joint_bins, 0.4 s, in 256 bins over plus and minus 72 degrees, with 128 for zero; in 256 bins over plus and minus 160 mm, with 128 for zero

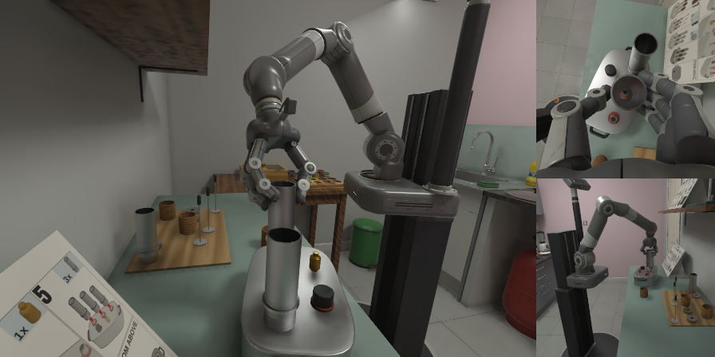R joints 12 28 58 106 -1 52 -2, 426 438 276, -18 55 -82, 94 34 2, 46, tips 0 -33 176, 30 28 177, 0 36 179, -30 28 178. Torso joints 742. Base. Camera 446 896 419, 2 -97 -24, -100 -3 4

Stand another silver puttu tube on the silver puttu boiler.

124 130 126 127 127 126 131 53 128 128 128 128 128 128 128 128 128 128 128 128 128 128 128 128
